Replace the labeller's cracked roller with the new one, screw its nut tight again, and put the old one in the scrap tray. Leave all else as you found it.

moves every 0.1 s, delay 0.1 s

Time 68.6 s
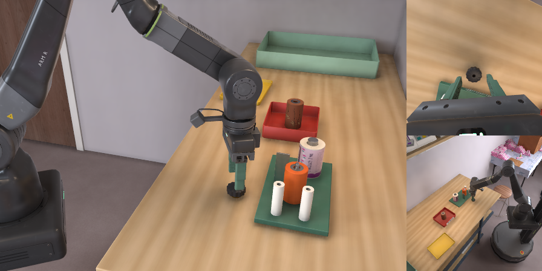C530 R521641441500600500484500599057e452520446

R499516500
R499513500
R499507500
R499502500
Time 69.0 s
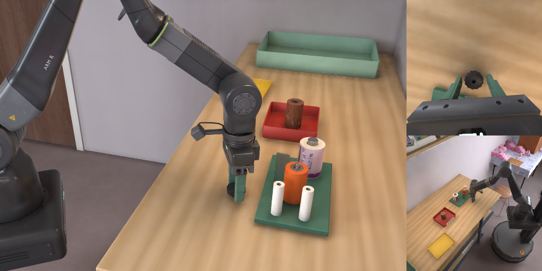C530 R521647440500600500484500599057e456523447

hold
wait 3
R500499499
hold
hold
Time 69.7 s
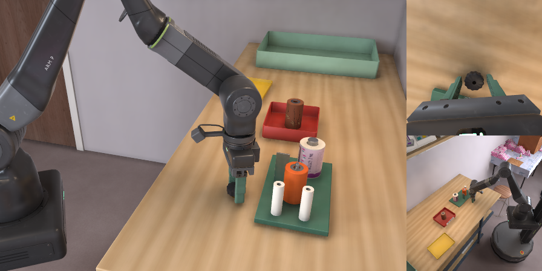C530 R521647440500600500484500599057e456523447

hold
R499499500500500500460
R499499500500500500460
R499499500500500500460
hold
R499500500500500500460
R499500500500500500490
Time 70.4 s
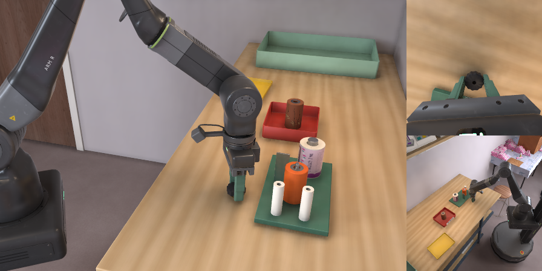C530 R521647440500600500484500599041e456523447

R499494500500496500490
R499485500500489500490
R500475500500478500500
R502467500500465500500
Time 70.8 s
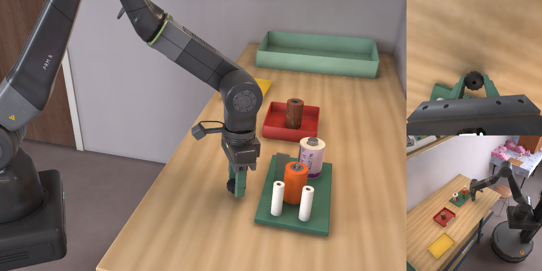C530 R521642440500600500467500594041e453520446

R503463499500456500500
R503462499500452500500
R504464498500450500500
R506466498500450500500
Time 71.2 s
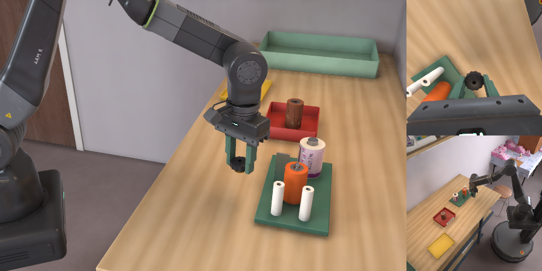C530 R522628440500600500419500559041e447517445

R510470497500450500500
R515476495500450500500
R519482494500450500500
R523487493500450500500
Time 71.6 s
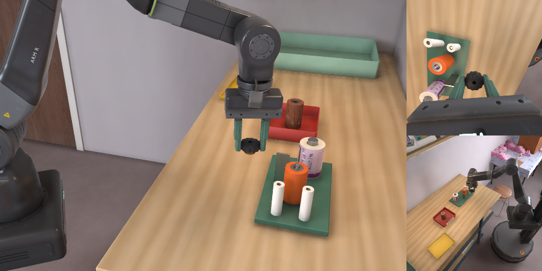C530 R529615438500600500402500479041e446516443

R527492492500450499500
R531497491500449499500
R533500490500451499500
R532502490500453500500
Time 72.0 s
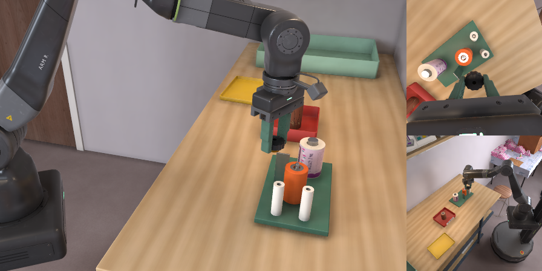C530 R541614435500600500436500423041e453520443

R526505492500461500500
R518510495500472499500
R509509497500484499500
R503504499
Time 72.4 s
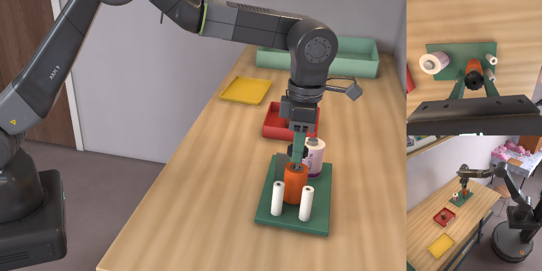C530 R551617432500600500482500402041e463528442

hold
hold
hold
R499499501500499500500
R499501501
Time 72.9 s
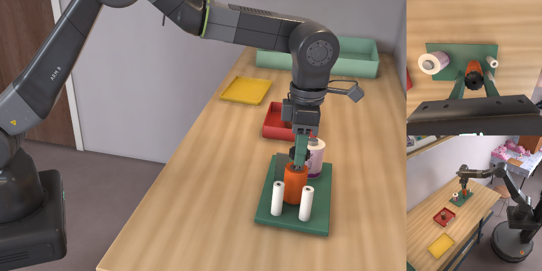C530 R552618431500600500485500401041e464529442

R498504501
R498507500
R498507500
R499506500500514499500
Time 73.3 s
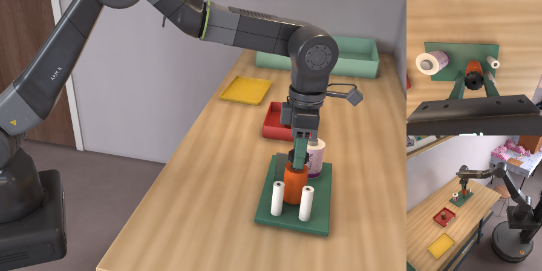C530 R551620432500600500485500401041e465530442

R499502501500537499500
R499500500500554500500
R499500500500559500500
R499500500500560500500
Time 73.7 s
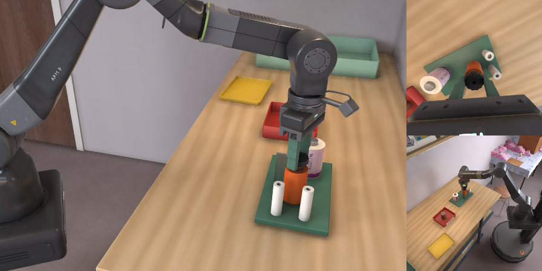C530 R551621432500600500425500434041e465530442

R499500500500560500500
R499500500500560500500
R499500500500560500500
R499499500500560500500
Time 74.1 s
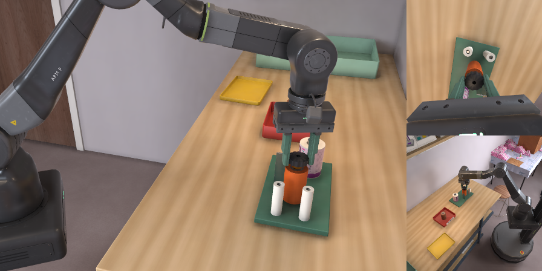C530 R551621432500600500402500518041e465530442

R499499500500560500500
R499499500500560500500
R499499500500560500500
R499499500500560500500
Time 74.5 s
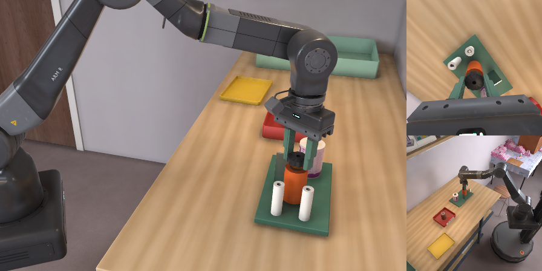C530 R551621432500600500443500582041e465530442

R499499500500560500500
R499499500500559500500
R499499500500559500500
R499499501500560500500
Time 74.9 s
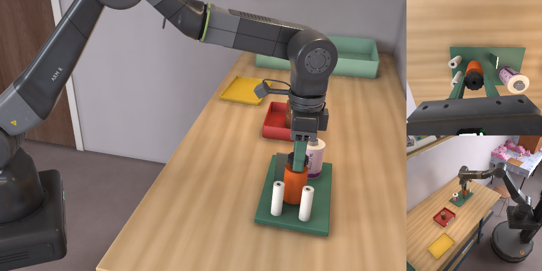C530 R551621432500600500528500596041e465530442

R499499501500560500500
R499499501500560500500
R499499501500560500500
R499499501500560500500
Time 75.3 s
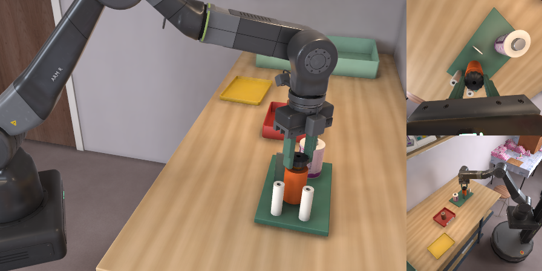C530 R551621431500600500593500538041e465530442

R499499501500560500500
R499499501500560500500
R499499501500560500500
R499499501500559500500
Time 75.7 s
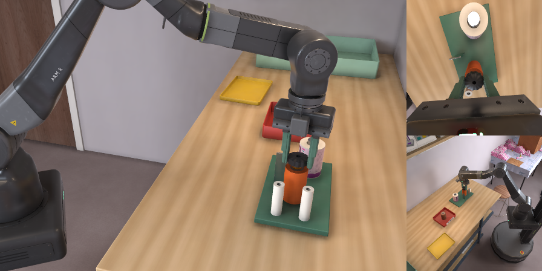C530 R551621432500600500587500451041e465530442

R499499501500559500500
R499499501500547500500
R499499501500523500500
R499499501500506500500
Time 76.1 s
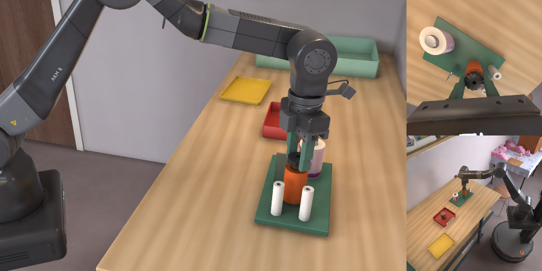C530 R551621432500600500530500405041e465530442

hold
hold
R499499501500500500515
R499499501500500500514
hold
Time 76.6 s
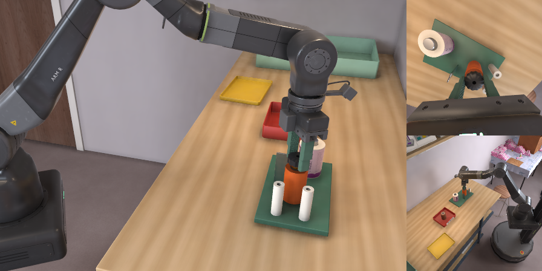C530 R551621432500600500529500404042e465530442

R499499500
R499499500500486500500
R499499500500463500500
R499499500500446500500
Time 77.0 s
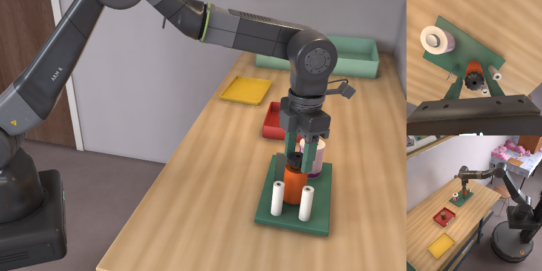C530 R551621432500600500553500415055e465530442

R499499500500441500500
R499499500500440500500
R499499500500440500500
R499499500500440500500
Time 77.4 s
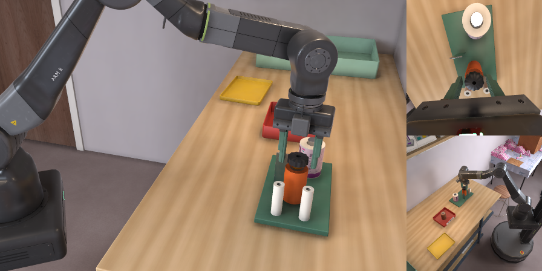C530 R551621432500600500597500477055e465530442

R499499500500440500500
R499499500500440500500
R499499501500440500500
R499499501500441500500
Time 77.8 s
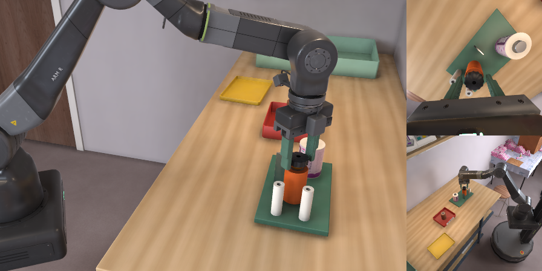C530 R552621432500600500571500570055e465530442

R499499500500441500500
R499499500500440500500
R499499500500440500500
R499499500500440500500
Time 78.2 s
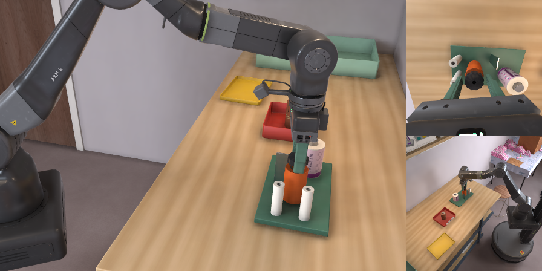C530 R552621432500600500490500600055e465530442

R498499500500440500500
R498499501500440500500
R499498501500440500500
R500499500500440500500
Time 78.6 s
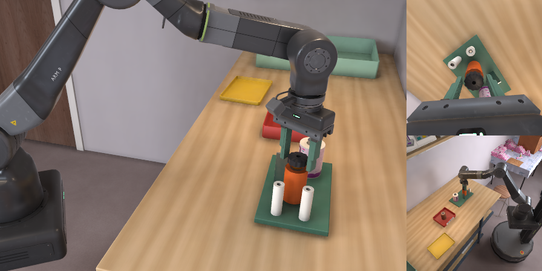C530 R551621432500600500423500563055e465530442

R499499500500441500500
R499499500500441499500
R499499500500440499500
R499499500500440500500
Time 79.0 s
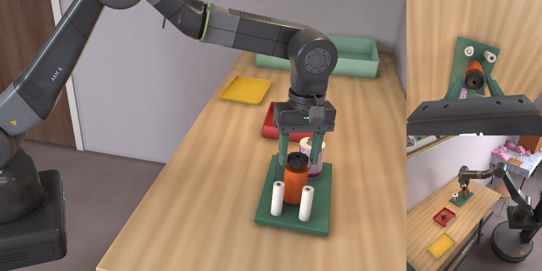C530 R551621432500600500402500479055e465530442

R499499501500440500500
R499499501500440500500
R499499500500440499500
R499499500500454499500
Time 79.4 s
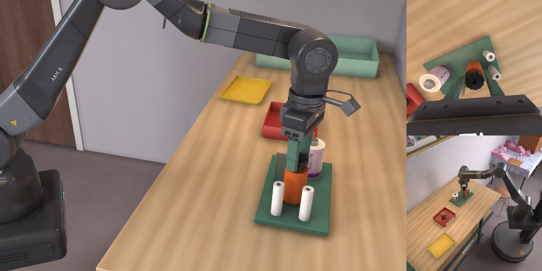C530 R552621432500600500466500406055e465530442

R498499500500478500500
R499499500500494500500
hold
hold
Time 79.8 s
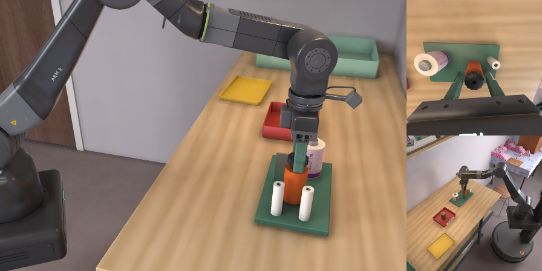C530 R552621432500600500485500401055e465530442

R498499501500501500460
R498499501500500500460
R499499501500500500460
R499499500500500500460
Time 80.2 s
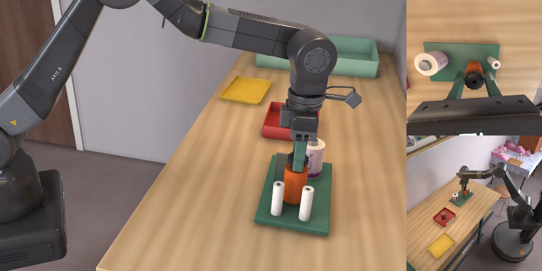C530 R551621432500600500485500401041e465530442

R500499500500500500490
R500499500500500500490
R500499500500514500490
R499499500500537500500
R499499500500554500500
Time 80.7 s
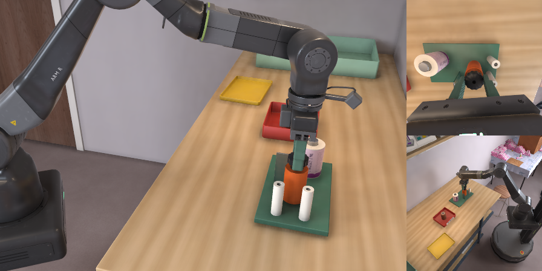C530 R551621432500600500470500405040e465530442

R499499500500560500500
R499499500499560500500
R499499500500560500500
R499499500500560500500
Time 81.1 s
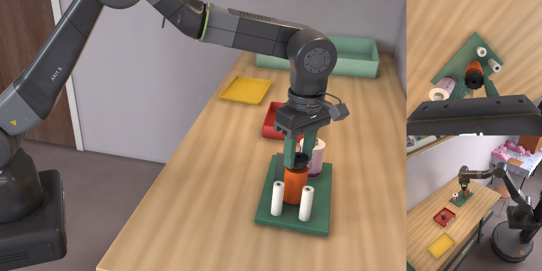C530 R551621432500600500412500452040e465530442

R499499500500560500500
R499499500500560500500
R499499500500560501500
R499499500500560500500
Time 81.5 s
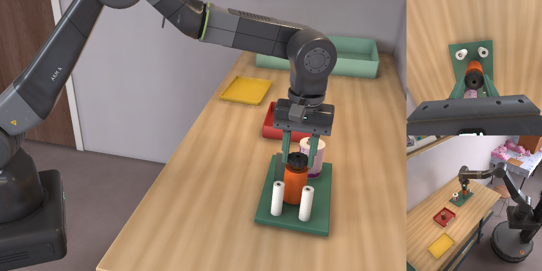C530 R551621432500600500408500539040e465530442

R499499500500559500500
R499499500500559500500
R498499500500560500500
R498499500500560500500
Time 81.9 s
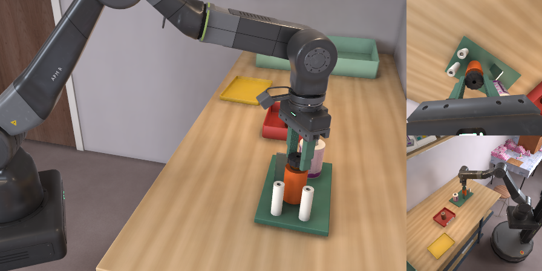C530 R552621432500600500473500596040e465530442

R498499500500560500500
R498499501500560500500
R499499501501560500500
R499499501501560500500
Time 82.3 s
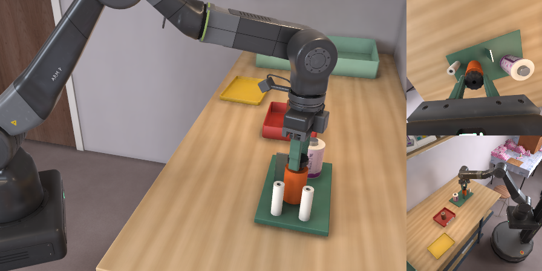C530 R552621431500600500567500574040e465530442

R499499501500560500500
R499500501500560500500
R499500501500560500500
R499500501500560500500
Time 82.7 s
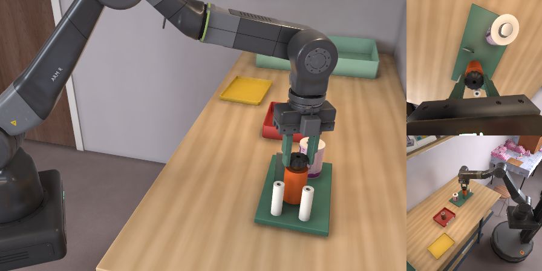C530 R551621431500600500600500494040e465530442

R499500501500560500500
R499500501500560500500
R499500501500560500500
R499500501500546500500
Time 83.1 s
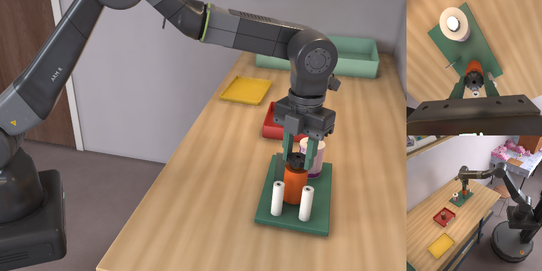C530 R551621431500600500566500425040e465530442

R499499501500522500500
R499499501500506500500
hold
hold
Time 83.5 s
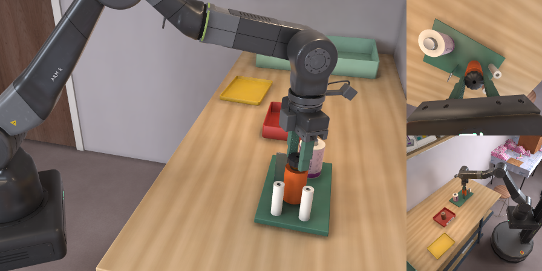C530 R551621432500600500529500404040e465530442

R499499501500500500514
hold
hold
hold
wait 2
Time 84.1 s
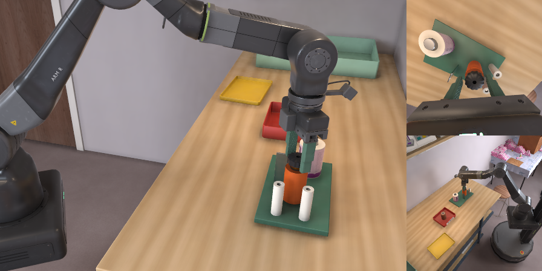C530 R551621432500600500529500404054e465530442

R499499500500486500500
R499499500500462500500
R499500500500446499500
R499500500500441499500
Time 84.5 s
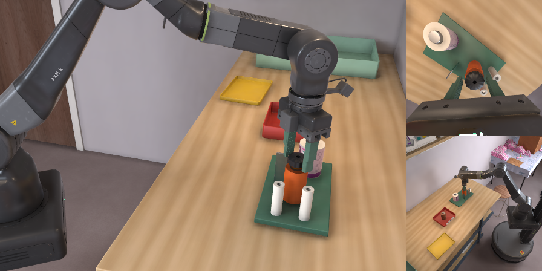C530 R551621432500600500553500415054e465530442

R499499500500440500500
R499499500500440500500
R499499500500440500500
R499499500500441500500
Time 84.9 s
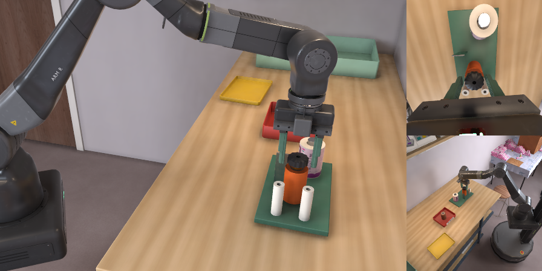C530 R551621432500600500600500499054e465530442

R499499500500441500500
R499499500500440500500
R499499501500440500500
R499499501500440500500
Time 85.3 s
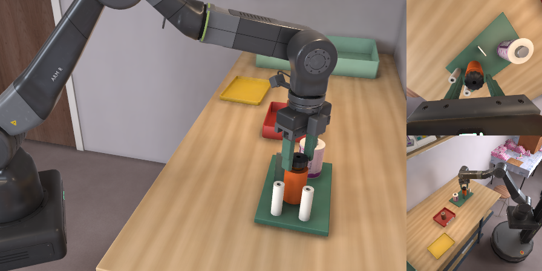C530 R551621432500600500572500570054e465530442

R499499500500440500500
R499499500500440500500
R499499500500440500500
R499499501500440500500
